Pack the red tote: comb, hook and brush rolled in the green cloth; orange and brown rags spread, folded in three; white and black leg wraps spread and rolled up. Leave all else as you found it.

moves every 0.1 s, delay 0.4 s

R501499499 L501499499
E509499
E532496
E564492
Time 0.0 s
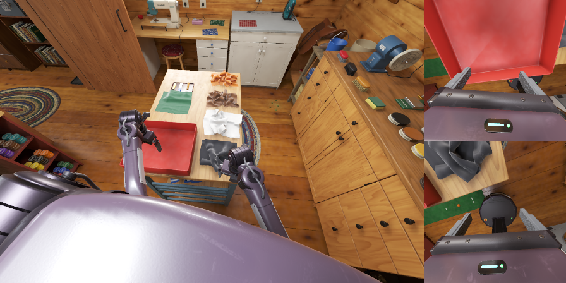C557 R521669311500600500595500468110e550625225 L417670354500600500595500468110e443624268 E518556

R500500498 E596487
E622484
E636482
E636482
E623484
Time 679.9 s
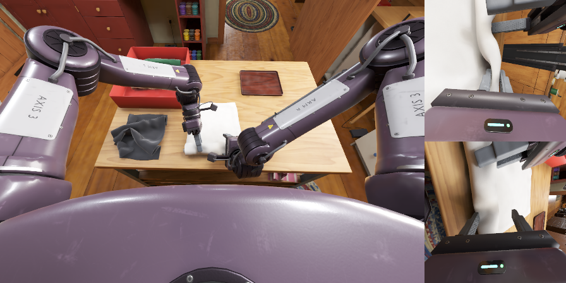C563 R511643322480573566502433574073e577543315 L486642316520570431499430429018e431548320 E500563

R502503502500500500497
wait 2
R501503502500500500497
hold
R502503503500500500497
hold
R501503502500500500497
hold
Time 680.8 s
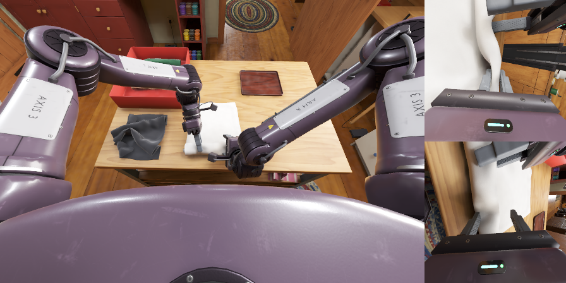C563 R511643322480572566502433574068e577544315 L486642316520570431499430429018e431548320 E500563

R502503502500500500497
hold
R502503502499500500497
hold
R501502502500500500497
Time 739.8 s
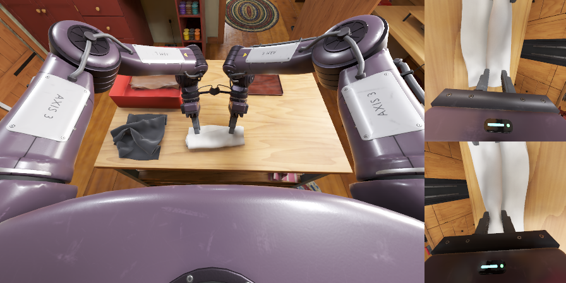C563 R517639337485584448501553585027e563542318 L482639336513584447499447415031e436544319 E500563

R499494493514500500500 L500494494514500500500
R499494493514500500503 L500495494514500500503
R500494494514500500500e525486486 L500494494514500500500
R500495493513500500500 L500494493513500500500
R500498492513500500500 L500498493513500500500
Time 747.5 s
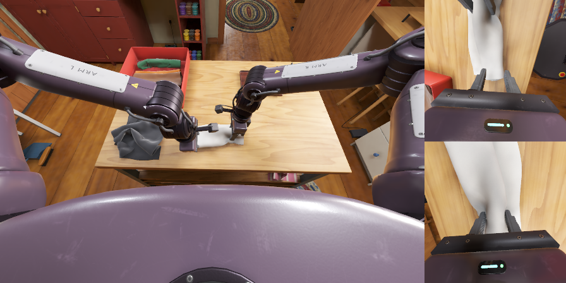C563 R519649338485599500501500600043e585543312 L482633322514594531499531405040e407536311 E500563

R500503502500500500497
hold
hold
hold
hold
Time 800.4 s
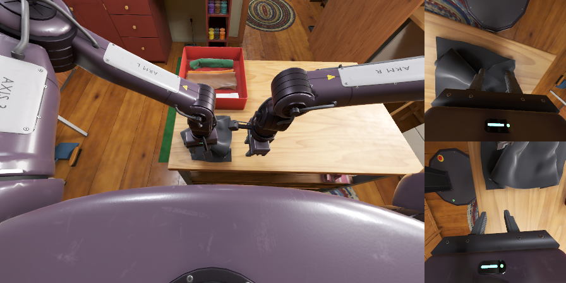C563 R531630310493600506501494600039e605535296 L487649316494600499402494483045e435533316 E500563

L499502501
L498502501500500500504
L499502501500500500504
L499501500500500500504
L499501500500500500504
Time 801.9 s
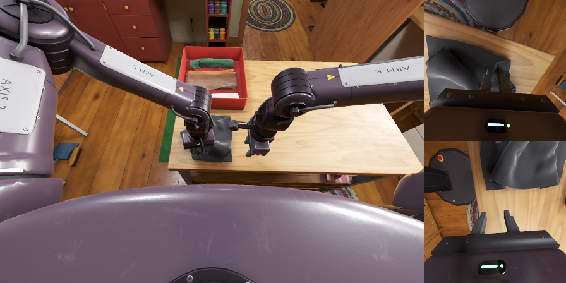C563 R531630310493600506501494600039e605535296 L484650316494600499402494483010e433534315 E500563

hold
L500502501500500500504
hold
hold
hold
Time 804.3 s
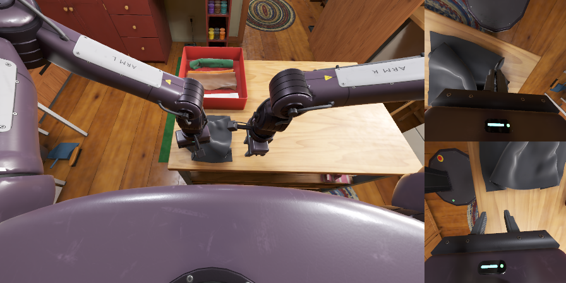C563 R530631310494600506501494600039e603535298 L480642314497600499404497471004e424529312 E500563

R497505501500500499500 L497496497501484497500
R496505500 L496496497501484497500
R496505500 L496496496500484496500
R497506500 L497498497499484496500
R497506501 L497501498499484497500e481502490
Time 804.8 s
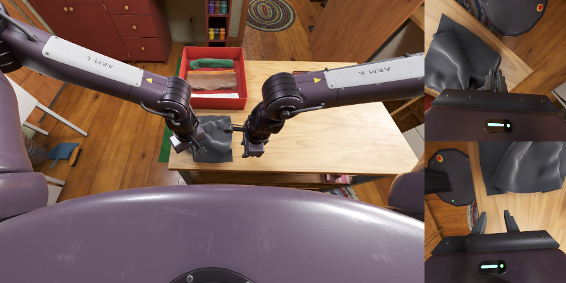C563 R528634310494600506501494600039e600536301 L478639312503600502418504443004e415530309 E500563

R496506501 L497503498498484497500
R496506501 L497503498498483496500
R496506501 L496503498498483496500
R496506500 L495503497498484497500
R496506500 L496503498499484497500
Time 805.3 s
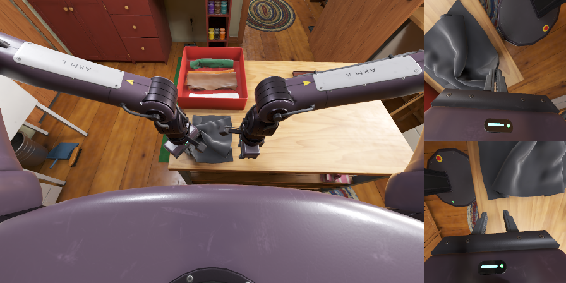C563 R525636310495600506501494600036e597537303 L476637310509600503440508421004e407531306 E500563

R496507501 L497503498499483497500
R496507501 L497503497498483496500e480505485
R496506500 L496503498498484496500
R496506500 L496503498498484496500e477512482
R497506501 L497503498498484497500e476516482
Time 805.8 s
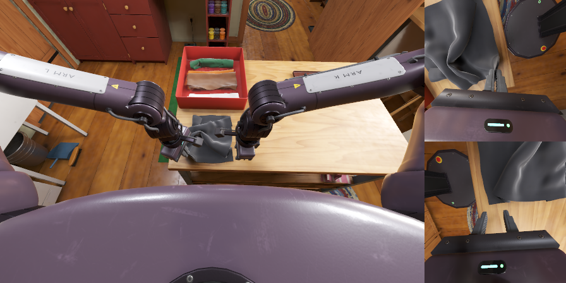C563 R522638309495600506501494600036e594539306 L473638308515599504468509406003e399535302 E500563

R499504501 L498502500499490498500
hold
L502501501500500500504
hold
hold
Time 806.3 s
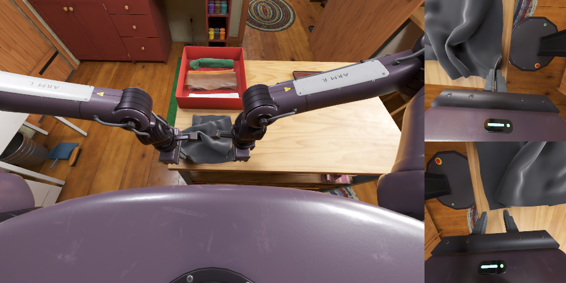C563 R520641309495600506501494600036e592541307 L471639306521598506499507400003e392540296 E500563

hold
hold
hold
R503506501 L501501501
R505511501500500500503
R505513502
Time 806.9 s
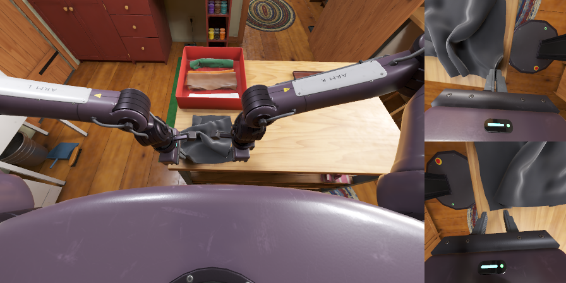C563 R520641309495600506501494600036e592541307 L470639306521598507499507400003e391540296 E500563

R505513502
R503511501e493502504
R501510501e491502505
R500510501e489502506
R499510501e489503506
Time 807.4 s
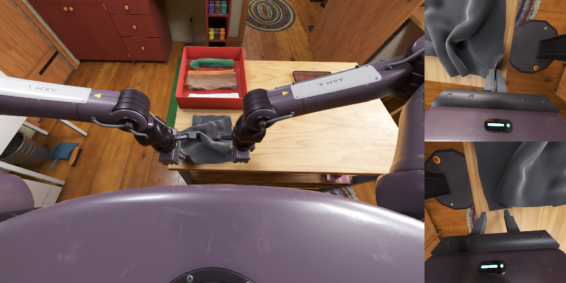C563 R521646309495600506501494600039e593544307 L470639306521598507499507400003e391540296 E500563

R496507501e487504507
R493504500
R495504501
R499505501
R501504501
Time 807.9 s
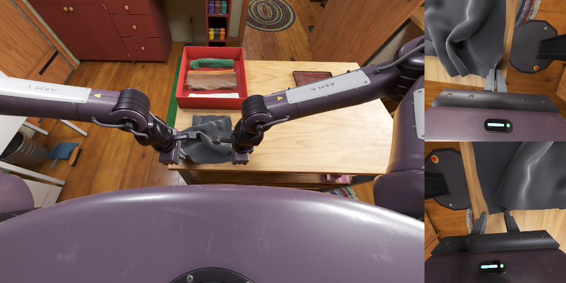C563 R520651309495600506501494600039e590546309 L470640306521598507499507400003e391540296 E500563

R502503501499500500494
hold
R502502500500500500500
R501502500500500500494
R501502499500500500494
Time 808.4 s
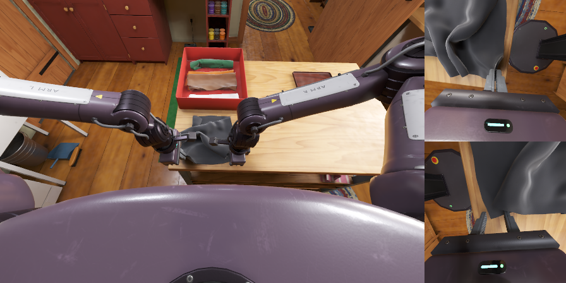C563 R519652309495600506501494600039e589547310 L470640306521598507499507400003e392541296 E500563

R501502499500500500494
R502502499499500500494
R502502499499500500494
R501503499500500500494
R501503499500500500494
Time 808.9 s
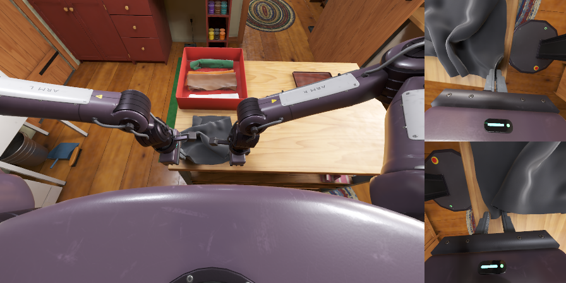C563 R519652309495600507501494600025e589547309 L470640306521598507499507400003e392541296 E500563

R501502499499500500494
R502502499
R502503500500500500497
R502503500
R501503499499500500497
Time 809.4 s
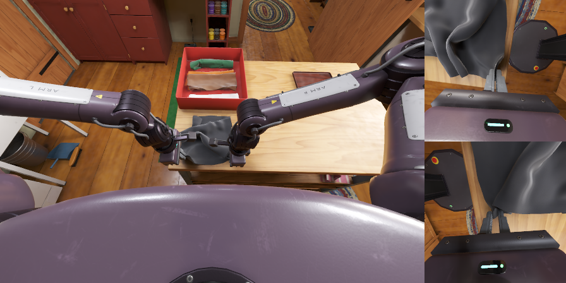C563 R519652308495600506501494600009e589547309 L470640306521598507499507400003e392541296 E500563

R501503499
hold
hold
hold
R502503500500499500504
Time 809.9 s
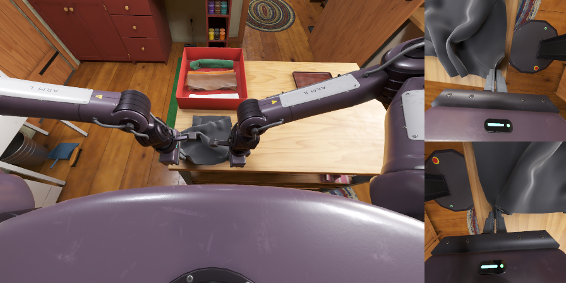C563 R519652308495600506501494600004e589547309 L470640306521598507499507400003e392541296 E500563

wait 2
R502502500
R502498499
R501493498
R501490498
R501490498
R501494499
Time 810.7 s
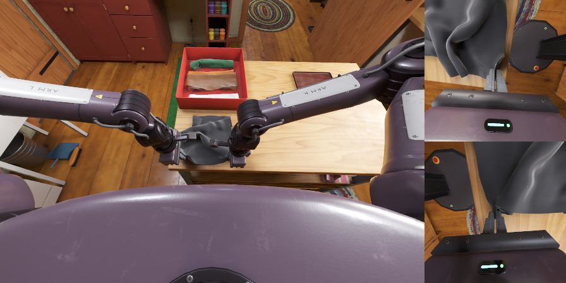C563 R519651307495600506500494600004e589547309 L470640306521598507499507400003e392541296 E500563

hold
hold
hold
R502492503501500501500 L501495502500500501500
R503483504501500502500 L500489503
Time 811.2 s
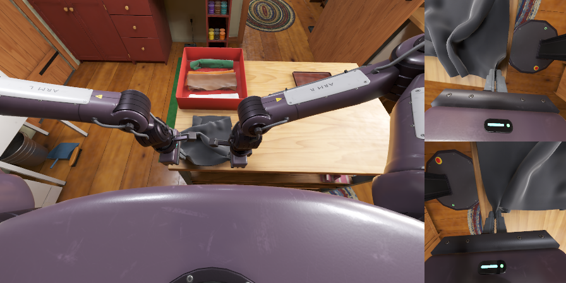C563 R519647306495600506500494600004e590545309 L470640306521598507499507400003e391541296 E500563

R503479504501500502500 L500486504501500502500
R503479504501500502500e500484497 L500486504
R503479505502500502500 L501486504501500501500
R503480505 L500487504501499501500
R503480505501500501500 L500487504501499501500
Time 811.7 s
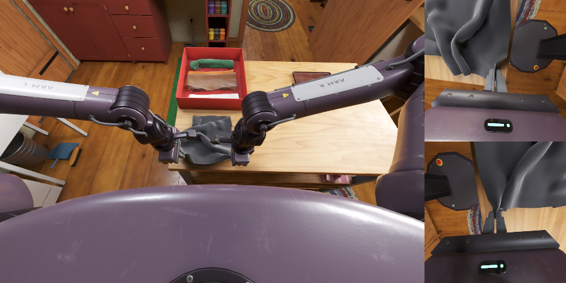C563 R519639307492599508501492600004e593541307 L470635307519598508499508400003e391538296 E500563

R503479505502500502500 L500485505501500501500
R503475509503500501500 L502478509502500501500
R503470513503500500500 L502471513504500501500
R503468515504500500500e498478494 L502468515504500501500
R503468515504500500500e498478493 L502468515504500500500
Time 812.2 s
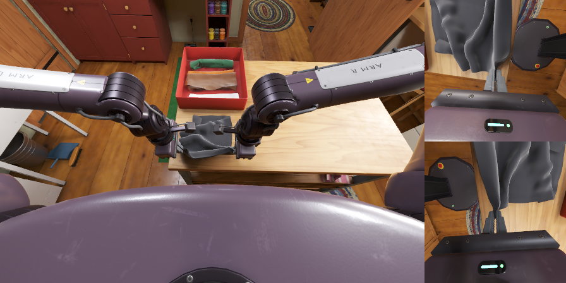C563 R520627309490599511501489599004e598534302 L469627309518598510499510401003e391533294 E500563

R504468515504500500500e497477492 L503468515504500500500
R503468516504500500500e495472491 L503468515504500500500
R504468516504500500500e494473490 L503467515504500500500
R503468516504500500500e495477491 L502467516504500500500
R503468515504500500500e494475488 L503468516504500500500
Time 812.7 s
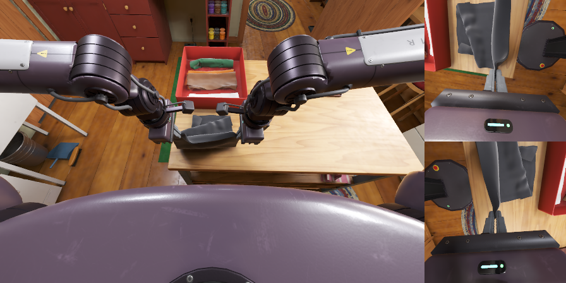C563 R521609316490598518501482598004e601523296 L470609316517597517499518402003e390525290 E500563

R503468516504500500500e493474487 L503468516504500501500e496488487
R504468517505500500500e493476488 L503468516505500501500e498485486
R504468518506500500500e492475486 L504468518505500500500e498482484
R504468520506500500500e492478487 L504468520506500500500e498485484
R503468520506500500500e492484491 L503467520506500500500e499485484
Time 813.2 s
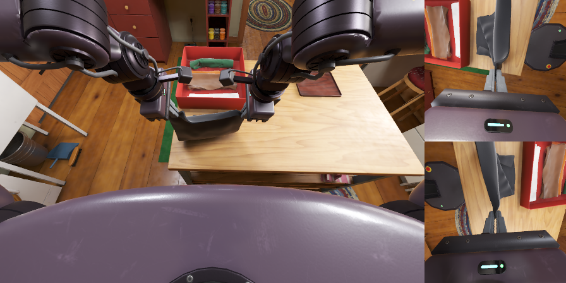C563 R523588325490596526501474597004e602511288 L471588325517595526499526404003e391517286 E500563

R503468520506500500500e491484491 L503467520506500500500e500484483
R504468519507500500500e489479486 L504468520506500500500e500487486
R504467519507500500500e489480487 L504468519507500500500e499491489
R504467519506500500500e489485491 L503467519507500500500e499493490
R503468520506500500500e489488494 L503467520506500500500
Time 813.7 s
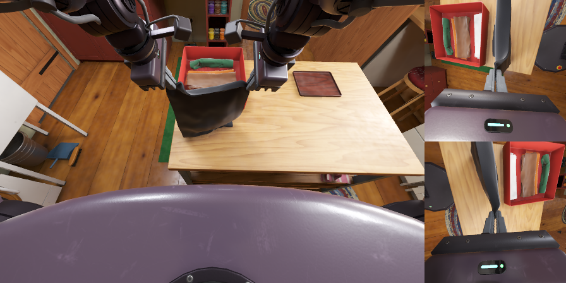C563 R524571334490593535501464593004e601503280 L472571334518592535499535406003e395506281 E500563

R503468520506500500500e489488495 L504468520506500500500
R503469518507500500500e490488495 L503469517507500500500
R502471515507500500500e490489494 L502471515507500501500
R502472513507500500500e490490494 L502472514507500501500
R502472513507500500500e490490494 L502471514507500500500
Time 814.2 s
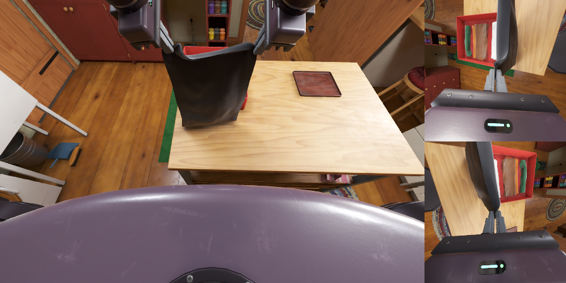C563 R525551344490588547501453588004e598496275 L474551345518587546499547412003e399500278 E500563

R502472514507500500500e490490495 L502472514507500500500
R502472515507500500500e489490495 L502472515507500500500
R502472515508500501500e489490495 L502472515507499500500
R502474513507500501500 L502474513507500500500
R502485508504500500500 L502484508
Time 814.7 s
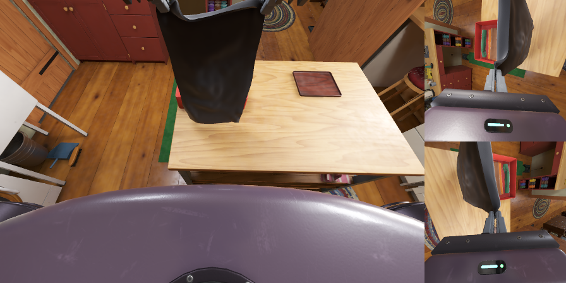C563 R526536351490582557500443582004e595493272 L474536351518581556499557418003e403495276 E500563

L501495504
hold
R502501502
hold
hold
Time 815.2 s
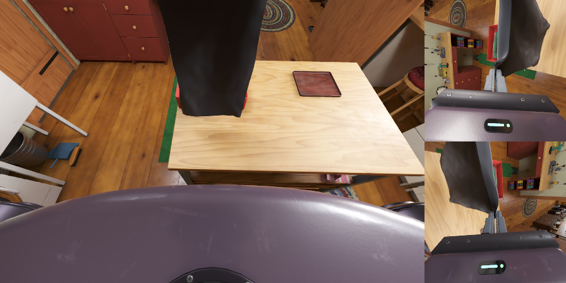C563 R526525355490576564500436577004e593490270 L474525356518576563499564423003e405493275 E500563

L502501501
hold
hold
hold
hold
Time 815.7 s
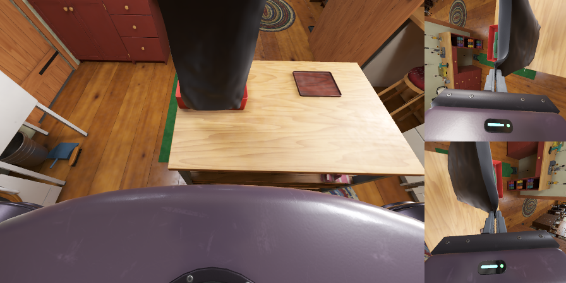C563 R526525355490576564500436577004e594490270 L474525356518576563499564423003e405493275 E500563

hold
hold
hold
hold
hold
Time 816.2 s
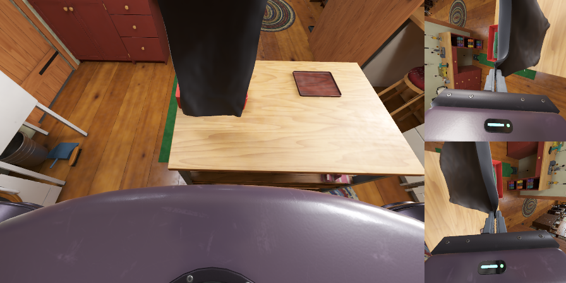C563 R526525355490576564500436577004e594490270 L474525356518576563499564423003e405493275 E500563

hold
hold
hold
hold
hold
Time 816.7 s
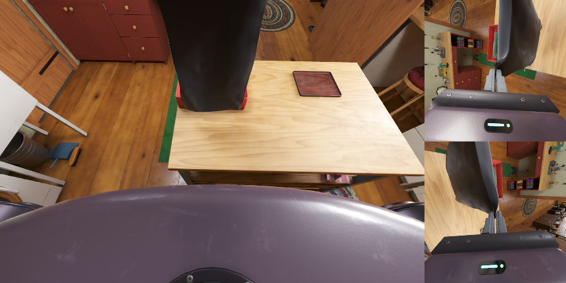C563 R526525355490576564500436577004e594490270 L474525356518576563499564423003e405493275 E500563

hold
hold
hold
hold
hold
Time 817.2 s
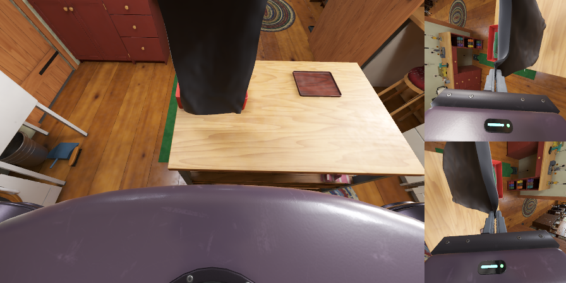C563 R526525355490576564500436577004e594490270 L474525356518576563499564423003e405493275 E500563

hold
hold
hold
hold
hold
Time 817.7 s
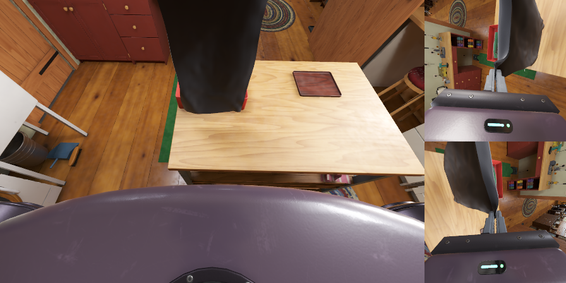C563 R526525355490576564500436577004e594490270 L474525356518576563499564423003e405493275 E500563

hold
hold
hold
hold
hold
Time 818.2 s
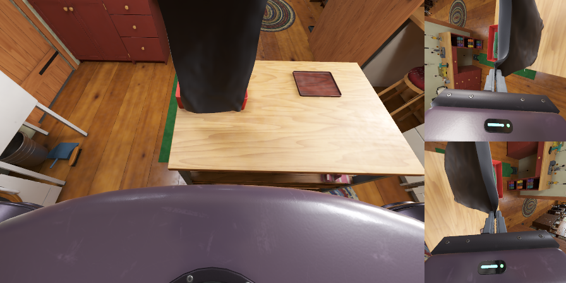C563 R526525355490576564500436577004e594490270 L474525356518576563499564423003e405493275 E500563

hold
hold
B500494500
B500485500
B500475500
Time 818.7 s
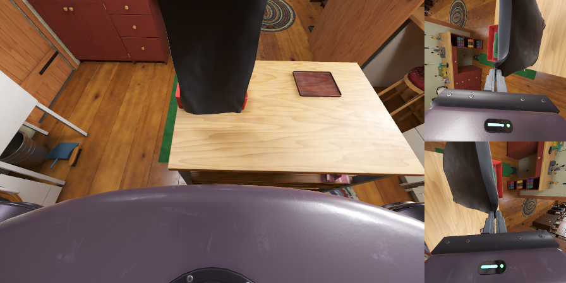C563 R526525355490576564500436577004e594490270 L474525356518576563499564423003e405493275 E500563

B500465500
B500456500
B500449500
B499444500
B499440500
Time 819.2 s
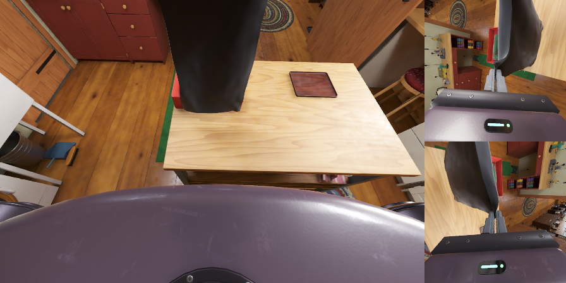C563 R527525355490576564500436577004e593491269 L475525356518576563499564423003e405493275 E500563

B500439499
B500439499
B500441500
B500445500
B500450499
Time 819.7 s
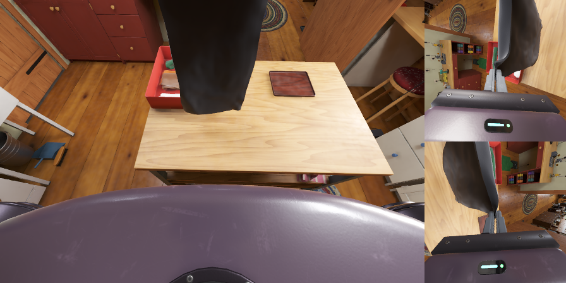C563 R526525355490576564500436576004e594490270 L474525356518575563499564423003e405493275 E500563

B500456497
B500466500
B501477501
B501487501
hold
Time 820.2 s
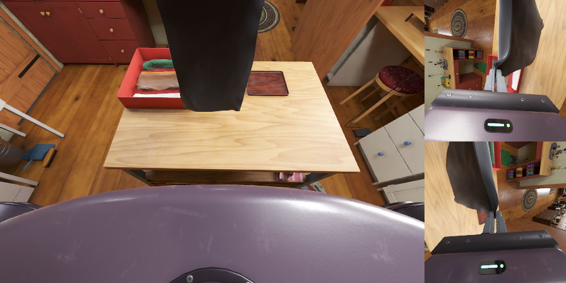C562 R523525358489576565501435576004e586490276 L471525358517575564499565424003e399495280 E500563

hold
hold
hold
hold
hold
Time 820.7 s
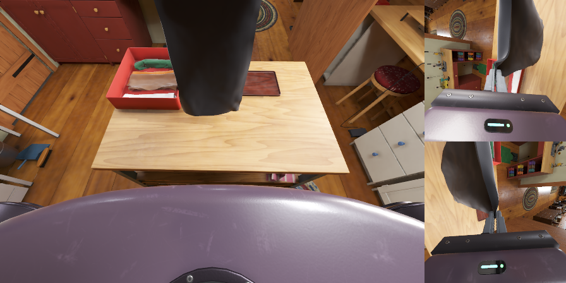C563 R523526358490576564500436576004e588490274 L471525358518576563499564423003e401495278 E500563

hold
hold
hold
hold
hold
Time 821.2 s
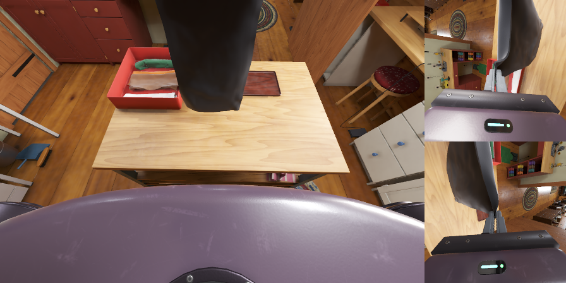C563 R524526358490576564501436577004e588490274 L472526358518576563499564423003e401495278 E500563

hold
hold
R500502520502500500500 L500502520502500500500
R500502538504500500500 L500503537504500500500
R499504546504500500500 L500504546504500500500
